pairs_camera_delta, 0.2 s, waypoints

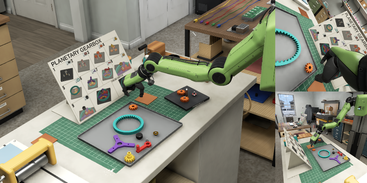R -15 13 1889, 12 66 75, -98 -6 20, 28, tips 15 17 125, 15 77 126, 7 43 74, -10 40 66. Base. Camera 1060, -6 -85 -52

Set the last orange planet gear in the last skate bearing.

position x=-6 y=+18 z=+2 rotation rx=-0.3 ry=+0.0 rz=+0.3 grip=+2 thumb thumb_x=+0 thumb_y=-2 thumb_z=+0 index index_x=+0 index_y=+1 index_z=+0 middle middle_x=+0 middle_y=+0 middle_z=+0 ring ring_x=+0 ring_y=+0 ring_z=+0 | base forward=+0 left=+0 turn_left=+0.0
